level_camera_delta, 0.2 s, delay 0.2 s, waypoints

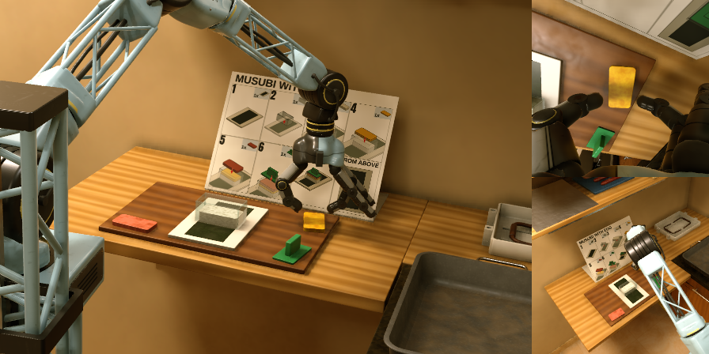R 165 760 1813, 3 100 -2, 100 -3 -2, 54, tips 0 -40 162, 30 124 157, 0 37 165, -30 122 160. Base. Camera 812, 3 36 93, 100 -7 0

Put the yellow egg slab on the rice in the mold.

R505505501501503498499t500500501i500500500m500500499r500504496 B500500500
